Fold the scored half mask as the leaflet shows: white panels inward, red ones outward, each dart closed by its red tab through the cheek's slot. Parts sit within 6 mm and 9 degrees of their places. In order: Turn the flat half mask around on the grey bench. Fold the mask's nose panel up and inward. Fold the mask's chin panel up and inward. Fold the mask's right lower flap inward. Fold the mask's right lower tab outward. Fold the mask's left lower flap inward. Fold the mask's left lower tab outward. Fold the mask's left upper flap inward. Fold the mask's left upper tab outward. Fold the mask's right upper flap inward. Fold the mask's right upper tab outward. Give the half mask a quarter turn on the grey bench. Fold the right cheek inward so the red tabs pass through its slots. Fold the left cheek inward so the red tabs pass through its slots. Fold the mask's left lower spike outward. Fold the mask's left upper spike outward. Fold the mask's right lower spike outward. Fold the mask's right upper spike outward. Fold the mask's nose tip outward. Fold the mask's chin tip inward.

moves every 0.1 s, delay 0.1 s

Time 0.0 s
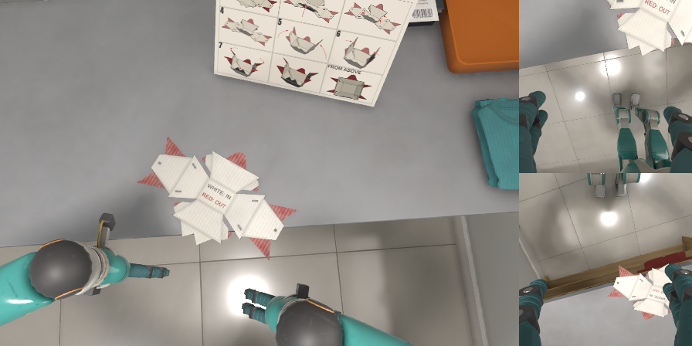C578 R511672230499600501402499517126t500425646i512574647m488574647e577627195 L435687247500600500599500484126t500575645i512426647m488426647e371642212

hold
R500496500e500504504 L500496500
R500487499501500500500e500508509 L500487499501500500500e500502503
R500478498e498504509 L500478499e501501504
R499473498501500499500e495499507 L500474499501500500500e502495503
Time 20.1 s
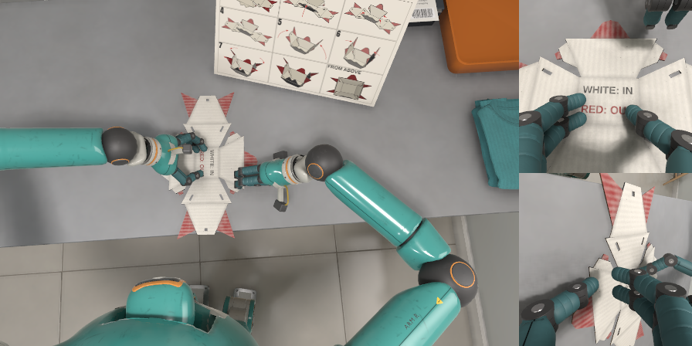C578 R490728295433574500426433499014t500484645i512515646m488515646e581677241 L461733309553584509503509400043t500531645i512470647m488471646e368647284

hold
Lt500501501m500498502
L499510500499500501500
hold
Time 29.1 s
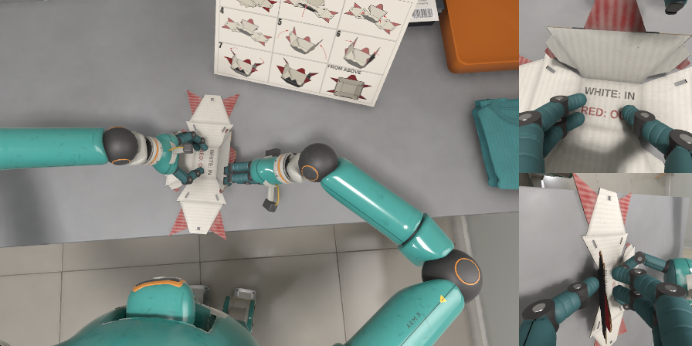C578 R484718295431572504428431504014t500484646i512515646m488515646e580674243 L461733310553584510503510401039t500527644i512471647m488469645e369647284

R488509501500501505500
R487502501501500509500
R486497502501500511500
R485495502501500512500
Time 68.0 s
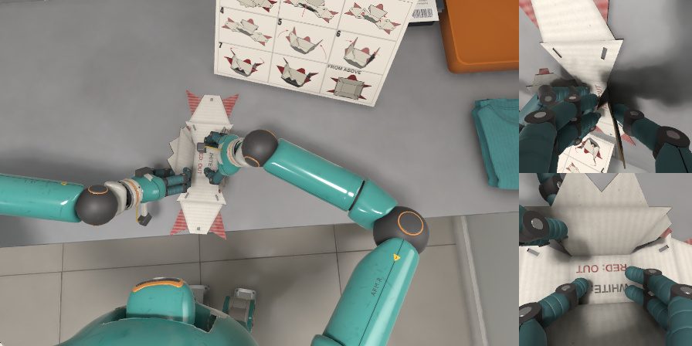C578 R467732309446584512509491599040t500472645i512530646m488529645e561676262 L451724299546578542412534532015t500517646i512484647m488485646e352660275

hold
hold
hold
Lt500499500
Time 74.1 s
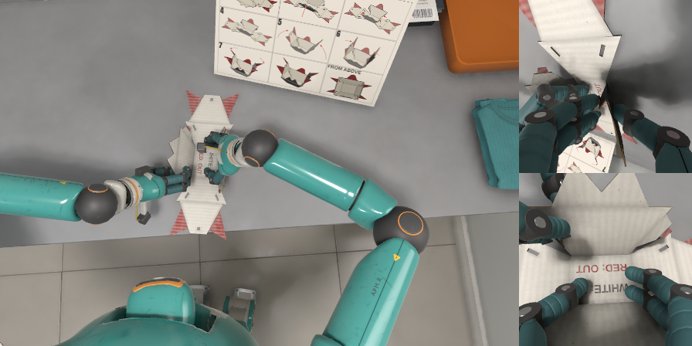C578 R467732309446584512509491599040t500472645i512530646m488529645e561676262 L451724299545578542412534532015t500517645i512485646m488484646e352660275

L502500499t500506500i500494500
L502500499500501500500t500502501i500497501
L502500499501501501500t500499501
L501499499501501501500
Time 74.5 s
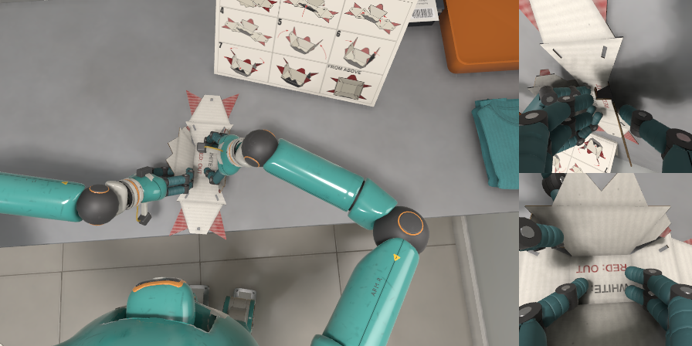C578 R467732309446584512509491599040t500472645i512530646m488529645e561676262 L452724299545579542412533533029t500524645i512478646m488478646e353660275

L498495498
L494491497
L493489497
L493489497
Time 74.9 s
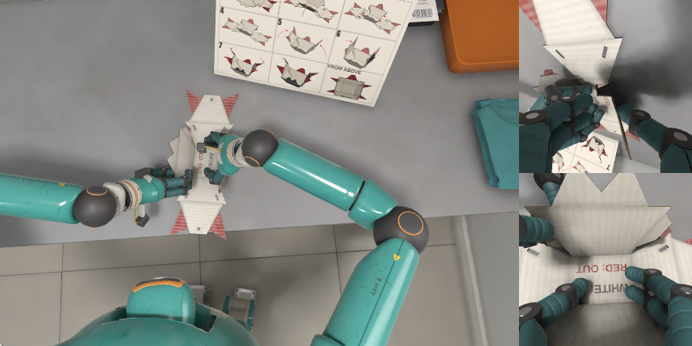C578 R467732309446584512509491599040t500472645i512530646m488529645e561676262 L451722298545579542412532534028t500523645i512478647m488478646e352658275

L496493498
L499498500
hold
hold
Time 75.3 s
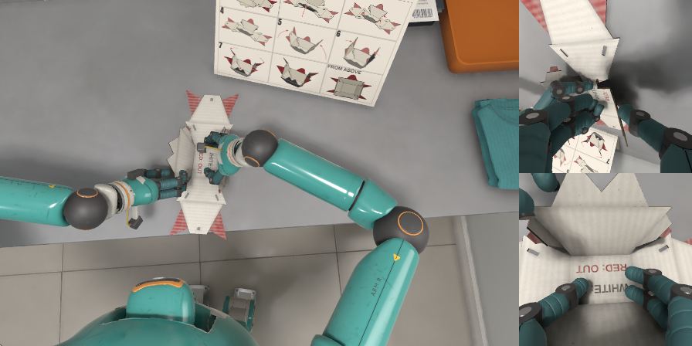C578 R467732309446584512509491599040t500472645i512530646m488529645e561676262 L449719297545579542412532534028t500523645i512478647m488478646e350655274

L493503504497495496500
L487506507495491493500
L492509508496493495500
L501511507
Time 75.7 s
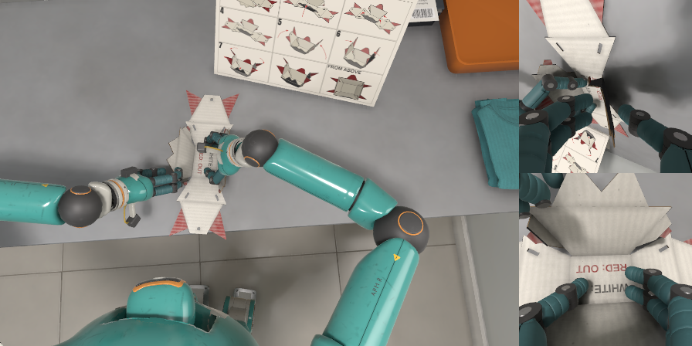C578 R467732309446584512509491599040t500472645i512530646m488529645e561676262 L446720298546578542411539526028t500523645i512478647m488478646e347656271

L506512507
L506511506
L504508503
L502504499
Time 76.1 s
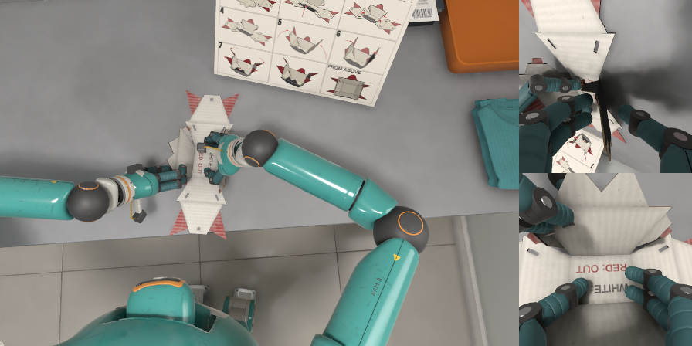C578 R467732309446584512509491599040t500472645i512530646m488529645e561676262 L448725301546578542411540524028t500523645i512478647m488478646e349660272

L501502497
L500502497
hold
hold
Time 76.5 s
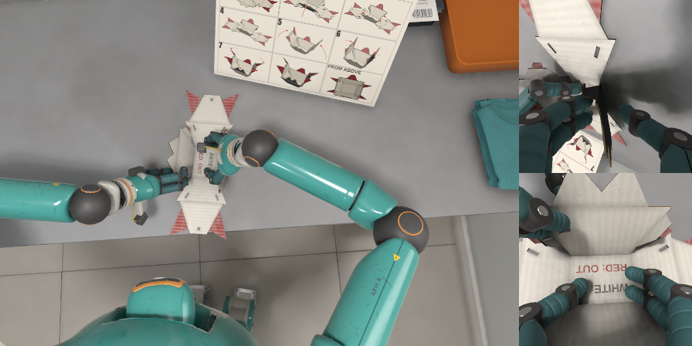C578 R467732309446584512509491599040t500472645i512530646m488529645e561676262 L448726299547578542411540524028t500523645i512478647m488478646e349661272

L500498503
L499495504
L496491500
L494487494500501500500
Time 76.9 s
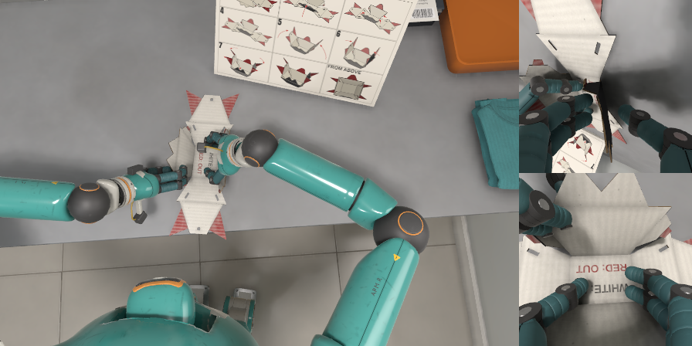C578 R467732309446584512509491599040t500472645i512530646m488529645e561676262 L448724300546578542411540524028t500523645i512478647m488478646e349661272

L498484491503505503500
L504485491505509505500
L505492494504507503500
hold
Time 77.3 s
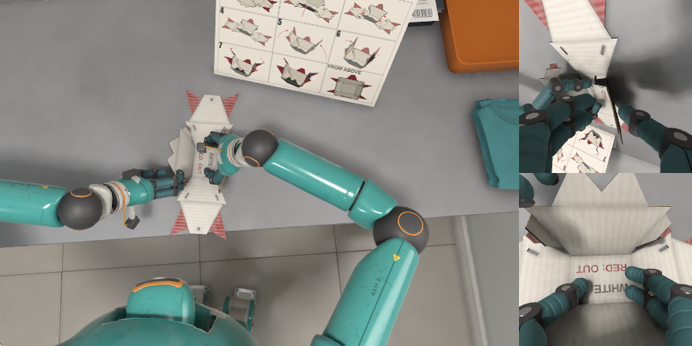C578 R467732309446584512509491599040t500472645i512530646m488529645e561676262 L448717296547578542412534534028t500523645i512478647m488478646e348656272

hold
L500500501
L499499503498500501500t500496500i500504500m500504500e501491501
L491494513490498502500t500495500i500505500m500505500e500471501
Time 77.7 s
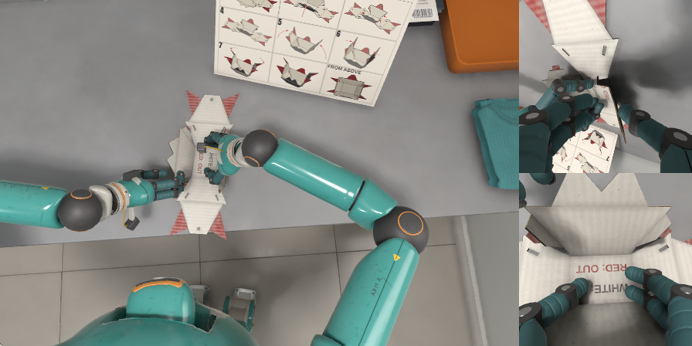C578 R467732309446584512509491599040t500472645i512530646m488529645e561676262 L448717296547578542412534534026t500522645i512479647m488479646e348654272

L483487524482495502500t500495500i500505500e497460498
L480483530478493501500t500496500i500504500m500505500e497466496
L482483532477492501500t500496499i500503499m500503499e501484499
L483484533475492502500t500499500i500501500m500501500e506499504
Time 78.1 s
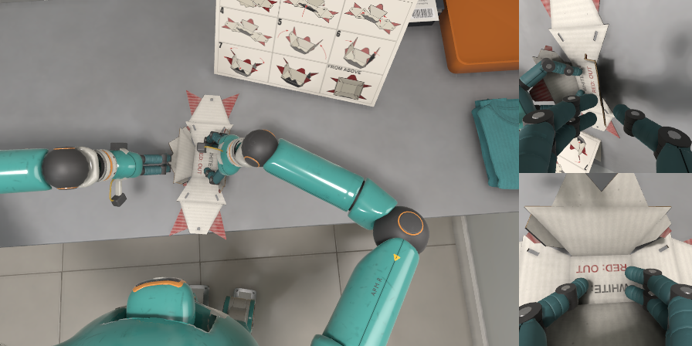C578 R467732309446584512509491599040t500472645i512530646m488529645e561676262 L441712306542587524410539518016t500517645i512484647m488484646e347642271

L489490531474492501500t500497499i500502499m500502499e515507512
L498499530473492501500t500494498i500505499m500505499
L504506530472492502500t500499500i500501500m500500501
L510511528474492502500t500503501i500499501m500499501
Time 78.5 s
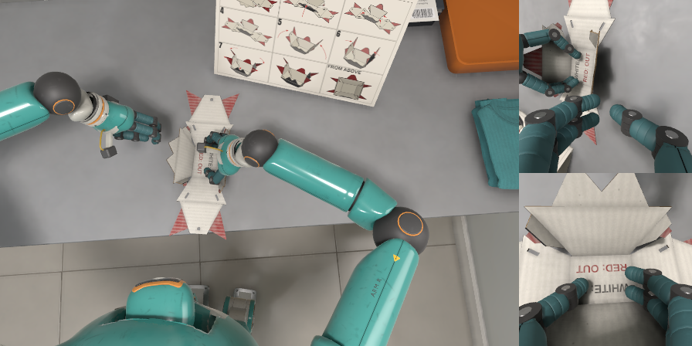C578 R467732309446584512509491599040t500473645i512530646m488530645e561676261 L437709318539592493408539491008t500512644i512487646m488487645e354644276

L515517523477493501500
L517520519480494501500
L511513513488496501500
hold
